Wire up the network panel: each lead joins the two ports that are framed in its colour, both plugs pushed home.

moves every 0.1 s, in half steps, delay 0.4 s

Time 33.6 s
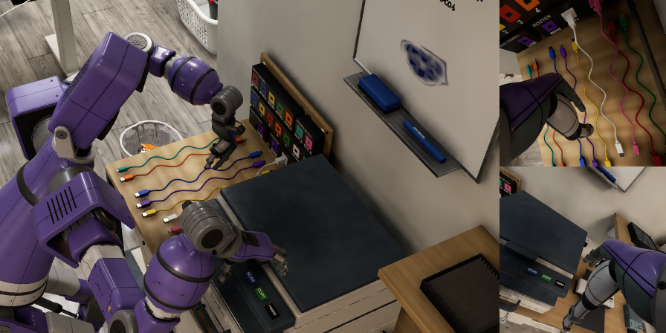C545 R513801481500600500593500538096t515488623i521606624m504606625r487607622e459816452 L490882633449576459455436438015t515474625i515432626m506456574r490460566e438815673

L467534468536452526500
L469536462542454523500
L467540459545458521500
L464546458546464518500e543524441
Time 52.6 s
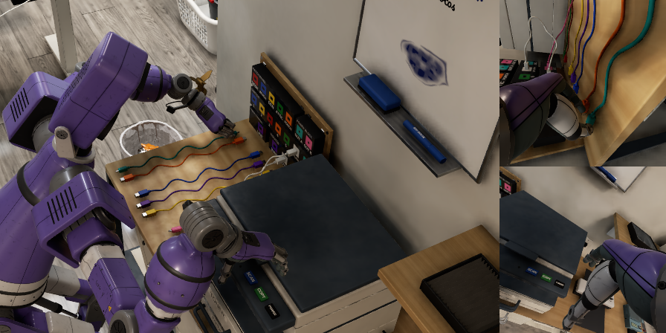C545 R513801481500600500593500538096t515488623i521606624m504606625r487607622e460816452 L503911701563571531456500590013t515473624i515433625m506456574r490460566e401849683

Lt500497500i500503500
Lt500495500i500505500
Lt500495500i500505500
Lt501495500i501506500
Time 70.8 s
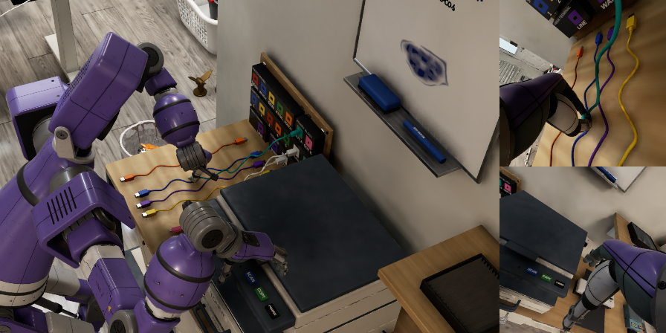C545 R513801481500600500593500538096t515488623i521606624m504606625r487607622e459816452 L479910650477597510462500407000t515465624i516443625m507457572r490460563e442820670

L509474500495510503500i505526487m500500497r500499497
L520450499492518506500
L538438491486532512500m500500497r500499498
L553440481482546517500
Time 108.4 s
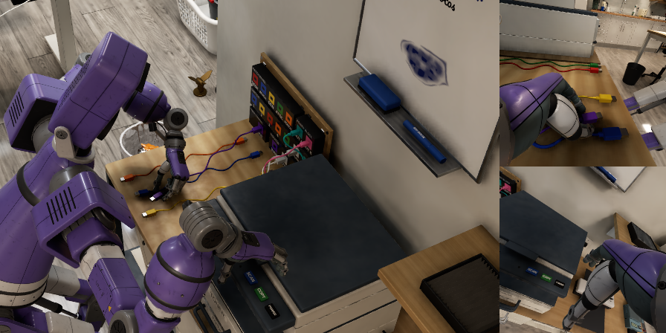C545 R513801481500600500593500538096t515488623i521606624m504606625r487607622e460816453 L453912634451577459435500576015t516474624i515433626m506456574r490460566e400843686

Lt500496500
Lt500490497i502512496m500500499r500500499
Lt501479492i504523490m500500497r500500497
Lt502470486i506531484
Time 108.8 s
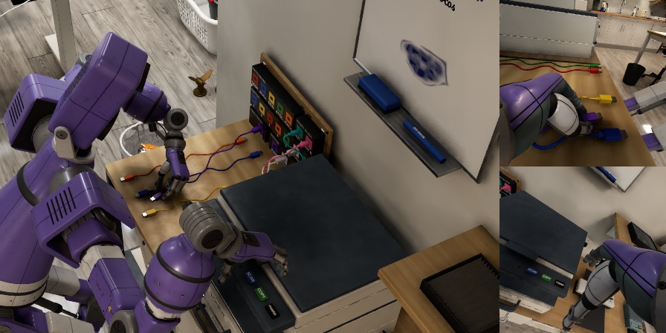C545 R513801481500600500593500538096t515488623i521606624m504606625r487607622e460816453 L453912634451577458435500576006t516469624i515440626m506456574r490460566e400843686

Li505529485m500500497r500500497
Lt502470487i505530485m500500497r500500497
Lm500500497
Lm500500497r500500497
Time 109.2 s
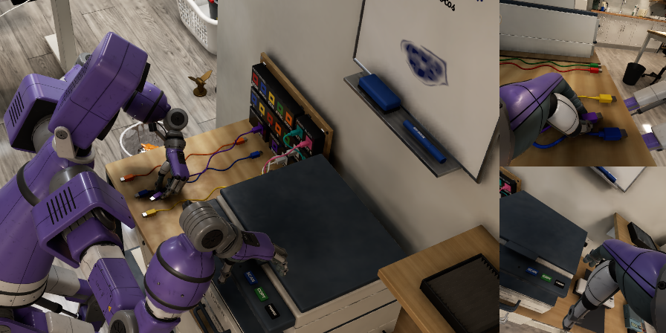C545 R513801481500600500593500538096t515488623i521606624m504606625r487607622e460816453 L453912634451577459435500576003t516468624i517443626m506456572r490460564e399843686

hold
L500498500500498500500m500500497r500499497
L506480503501490497500
L516460509504480495500t503473489i505527487m500500497r500499498
L532458517507464492500t502482494i503520492m500500497r500499498
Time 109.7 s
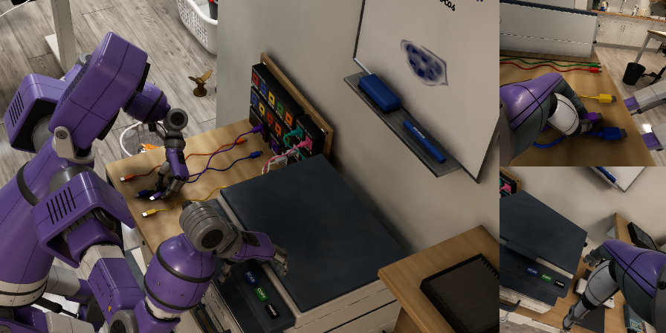C545 R513801481500600500593500538096t515488623i521606624m504606625r487607622e460816453 L453912634451577459435500576003t516467624i516443626m506456568r490460559e399843686

L544468522510450490500t502487496i502515495
L550478526515442490500t502485495i503516494m500499498r500499499
L552482525516440492500t502486496i503515494
L548486522515440494500t502483495i503518493
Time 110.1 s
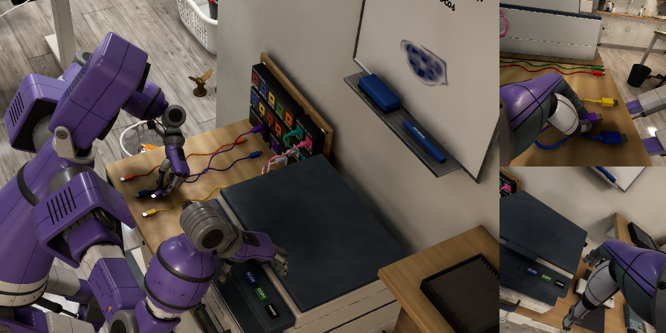C545 R513801481500600500593500538096t515488623i521606624m504606625r487607622e460816453 L455909634455578456430500572003t515467624i516442626m507456565r490458557e397841687

L545488521515440494500t502479493i503521491
L541490517513444495500t503476491i504523490
L537490514511448499500t503473489i503526487
L534490513509450500500t505471488i502529485
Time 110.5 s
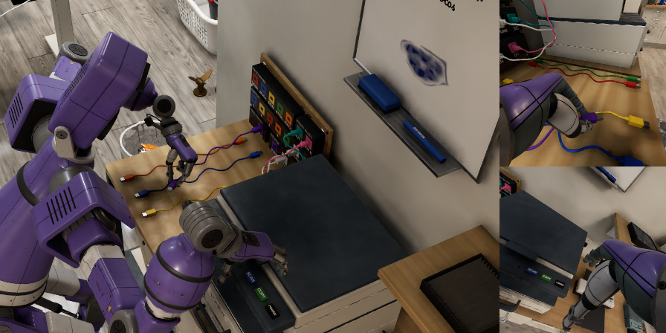C545 R513801481500600500593500538096t515488623i521606624m504606625r487607622e460816453 L465904639478585452408499540004t516468624i516442626m507455562r490457555e388835689

L537490514507446501500t506470487i505530484e503522496
L541490517507442501500
L542490519507438501500i506529485
L544488519504436500500
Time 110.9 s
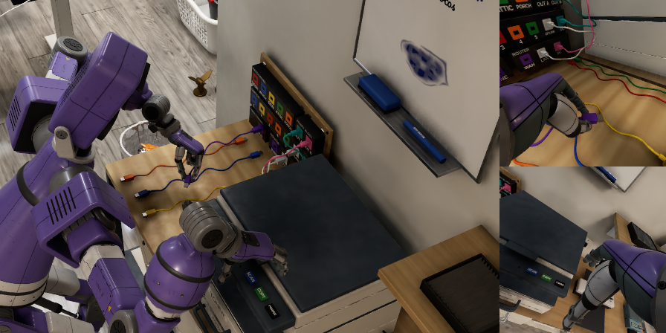C545 R513801481500600500593500538096t515488623i521606624m504606625r487607622e460816453 L475902643499590456400499501003t515467624i517443626m507455562r490457555e386832689

L544490519503436501500
L543490518500436500500
L542490516499438498500
L542492516498438496500e567534478
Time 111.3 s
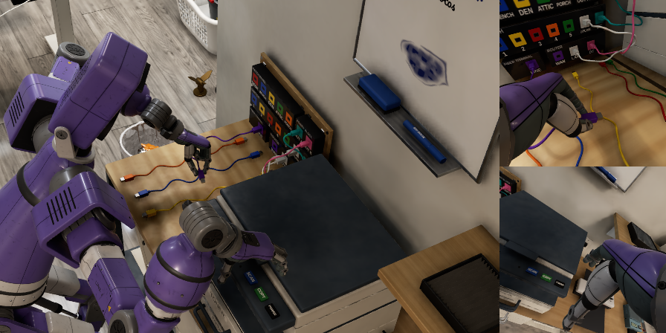C545 R513801481500600500593500538096t515488623i521606624m504606625r487607622e459816452 L483900646515592463408499462003t517467624i516443626m507455562r490457555e388837688

L544492515498438496500e573530475
L545492517497438495500e573530470
L545490517497438490500e572530464
L545490517499440489500
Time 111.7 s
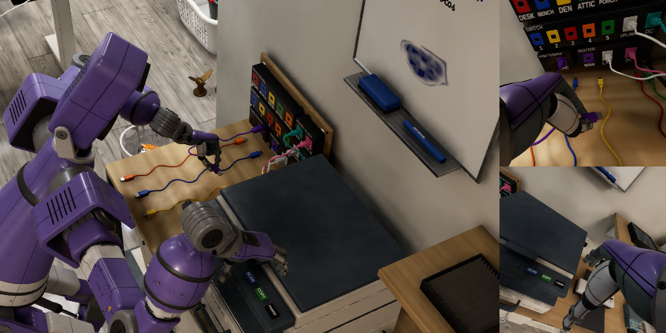C545 R513801481500600500593500538096t515488623i521606624m504606625r487607622e459816452 L494897651531592475438500422003t517467624i516443626m507455562r490457555e402846685

L550490517498440488500
L551492516500440487500
L554490516501440486500
L557490517503442485500e578508438
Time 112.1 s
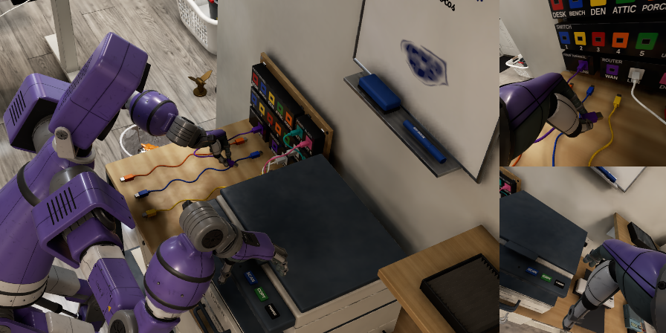C545 R513801481500600500593500538096t515488623i521606624m504606625r487607622e459816452 L502895655542590487472500404003t517467624i516443626m507455562r490457555e413851680

L556494520504448486500e574498438
L553502519503458489500e562496442
L546510518503474494500
L534512516503486496500
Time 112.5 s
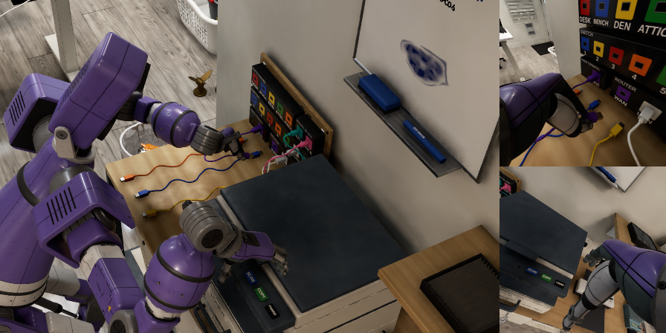C545 R513801481500600500593500538096t515488623i521606624m504606625r487607622e459816452 L515893660553584511520499402003t517467624i516443626m507455562r490457555e433856666

L516506509t502470487
Lt502472488i506527486
Lt501480493i504520492
Lt501486496i503514495r500499500
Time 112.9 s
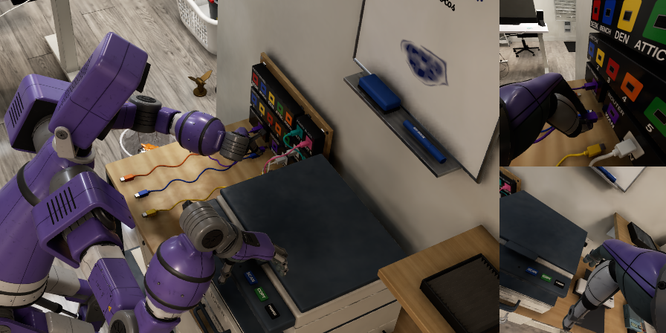C545 R513801481500600500593500538096t515488623i521606624m504606625r487607622e460816452 L526893664553580527545500411003t517467624i516443626m507455562r490457555e443855655

L503502501
L509500504t503486496i496515494
L514500504t504485495
L514500504
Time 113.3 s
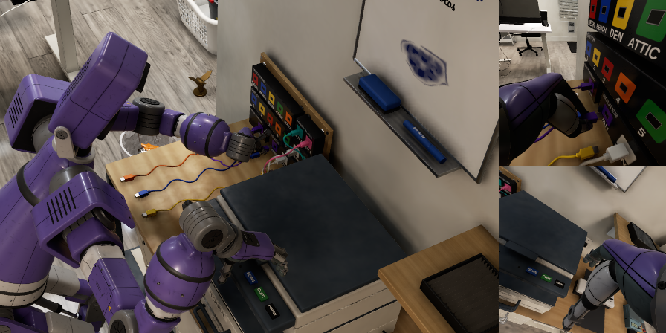C545 R513801481500600500593500538096t515488623i521606624m504606625r487607622e460816453 L527894665553580527546499411003t516467624i519443626m507455562r490457555e444855655

L512500505i502514495
L510498506
L506498503
L505500502t502484495i503516494
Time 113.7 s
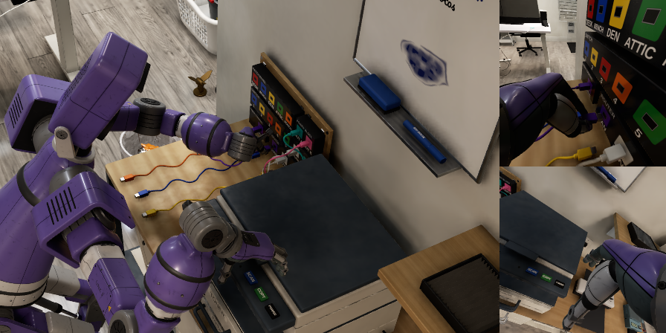C545 R513801481500600500593500538096t515488623i521606624m504606625r487607622e460816453 L529894666553580527546500411004t516468624i516442626m507455562r490456555e445855654

Lt503481493i504519492
Lt503478492i504522491
Lt503475490i503525488
Lt503473489i503528486
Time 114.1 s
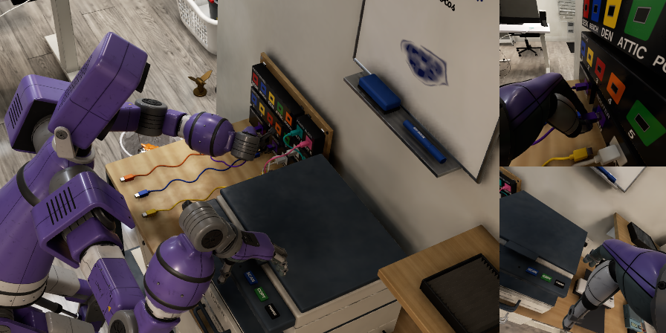C545 R513801481500600500593500538096t515488623i521606624m504606625r487607622e460816453 L530894666553580527546500411004t516468624i516442626m507455562r490456555e446854653

Lt504470487i504531484
hold
L503500501t505470487
L503500501503500496500t504476490i504525488
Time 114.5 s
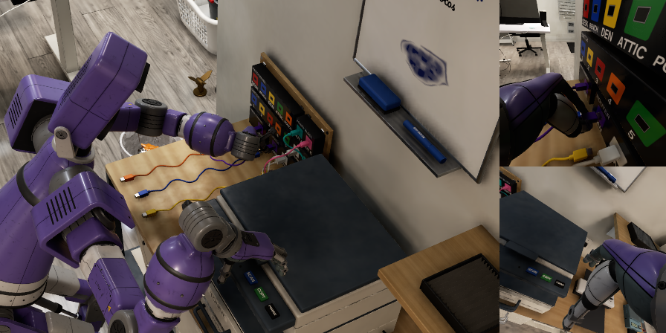C545 R513801481500600500593500538096t515488623i521606624m504606625r487607622e460816453 L530894667553580528547500411003t516467624i517442626m507455562r490456555e446854653

L502502499504500491500t504480493i503520492
L502502499505500488500t503484494i502517493
Lt503486495i501516494
Lt503488496i501514495
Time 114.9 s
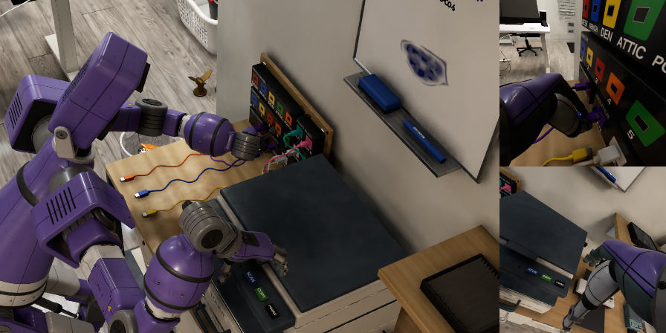C545 R513801481500600500593500538096t515488623i521606624m504606625r487607622e460816453 L530894667553580528547500411003t516467624i517442626m507455562r490456555e446855653

Lt503488497i502512496
Lt503489497i502511496
L503502501500498500500t503481494i503518493m500500502r500501502
L507502501500494500500t505470488i506529486
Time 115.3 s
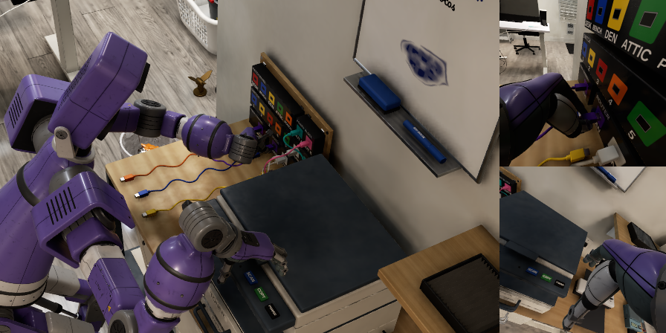C545 R513801481500600500593500538096t515488623i521606624m504606625r487607622e460816453 L530894667557576530547500412004t516467624i516442626m507455562r490456555e445856653

L509502500500492500500t506465483i508534481m500500501r500501501
L512500501500490500500t506465483i508535481
L513500502499490498500m500500499r500500499
L515500503501488497500
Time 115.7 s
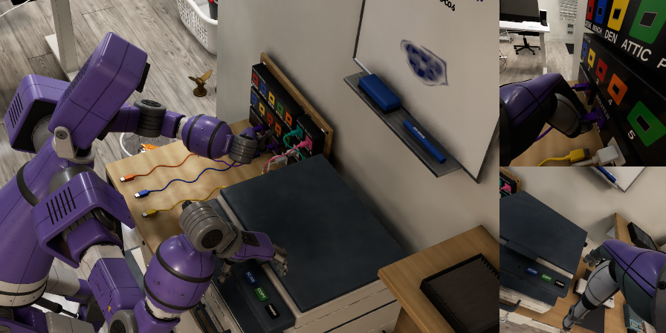C545 R513801481500600500593500538096t515488623i521606624m504606625r487607622e460816452 L530894667557576531548500412004t516467624i516442626m507455563r490457556e445856652

L515500503502490499500
L518500504500490500500
L519500506499494498500
L519500506
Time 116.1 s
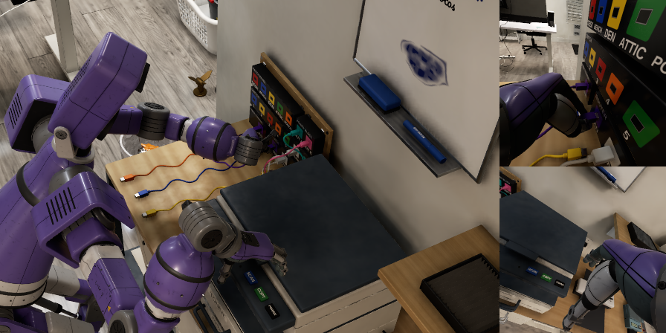C545 R513801480500600500593500538096t515488623i521606624m504606625r487607622e459816452 L531894667555577534553500415002t515466624i516442626m507455563r490457557e448855649

L516502505t509468485i508537480
hold
Lt506468484i508537479
hold
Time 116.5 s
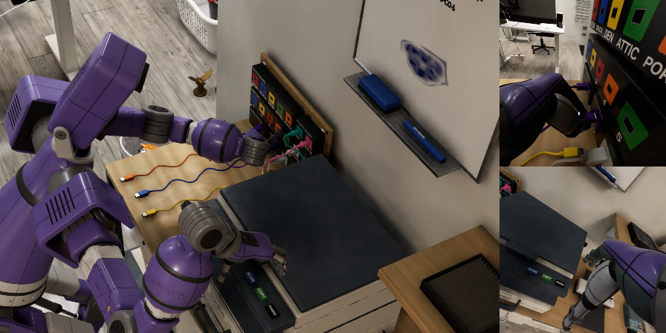C545 R513801480500600500593500538096t515488623i521606624m504606625r487607622e460816453 L533894667552577538559500419002t514465623i516441626m507455563r490457556e451854645

hold
L505502504499518498500
L494502506500532500500t506476490i506530486e460510560
L493502504502526499500t502491498i502511497
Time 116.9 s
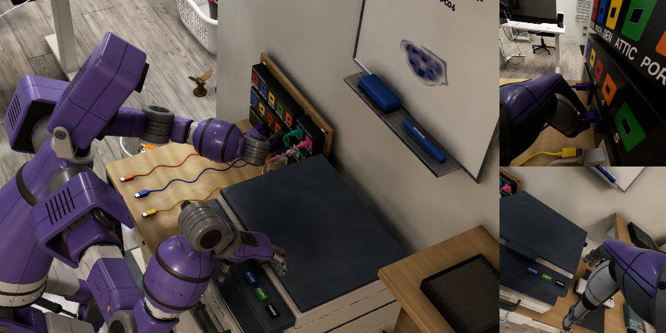C545 R513801480500600500593500538096t515488623i521606624m504606625r487607622e460816453 L533894667552576538559500419001t513464623i516441626m507455563r490457556e452853644

Lt498499499i500499500
Lt498499499i500498500
Lt498500499i500498500
Lt499501500i500498500
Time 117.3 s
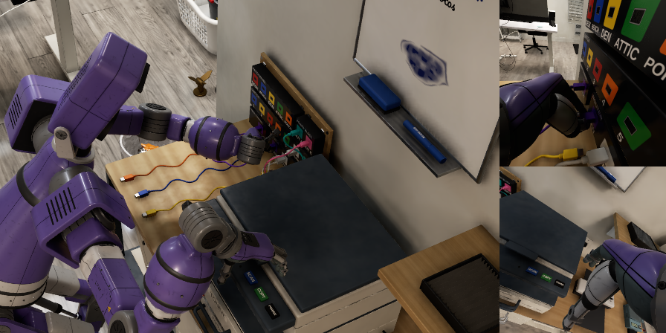C545 R513801480500600500593500538096t515488623i521606624m504606625r487607622e460816452 L533894667556576532551500414002t514465623i516441626m507455563r490457556e448855650

Lt499505500i499494500m500500502r500501502
Lt500507500i499494499r500501505
Lt502505500i500497499m500501506r500502506
Lt502501501m500503506r500501506
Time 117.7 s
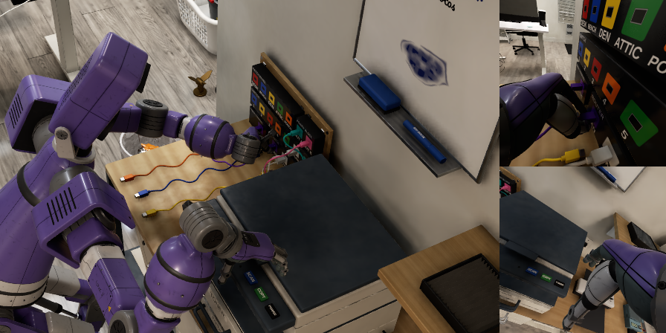C545 R513801480500600500593500538096t515488623i521606624m504606625r487607622e459816452 L533894667558576530546500411005t513467623i515438626m507455563r490457556e446855652

Li500501500m499501506r500501505
Lt501499501m499500505
hold
hold
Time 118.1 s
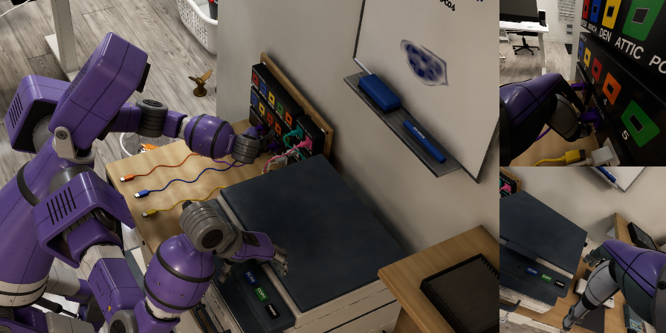C545 R513801481500600500593500538096t515488623i521606624m504606625r487607622e459816452 L532894668558576530546500411014t514474623i515433625m507456567r490459562e446855652

Lm500499501
L497496499498502501500t500502500i500499500
L486478494498508501500m500500501
L472458490497518504500
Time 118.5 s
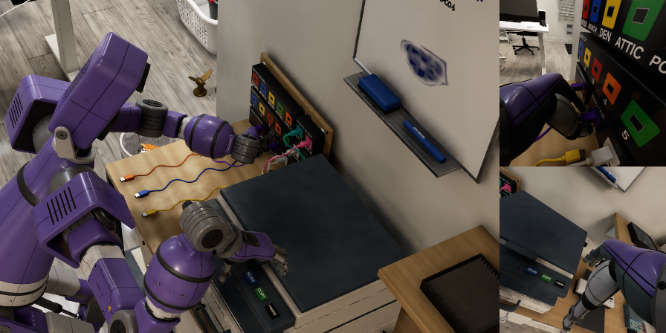C545 R513801481500600500593500538096t515488623i521606624m504606625r487607622e459816452 L532894668558576530546500411012t515473625i515433626m506457573r490460566e446855652

L464446488498534508500
L460446489496548514500e445474575
L459462488497556515500e438472574
L458476484498560517500e431476566
L453494475500562516500e429482558
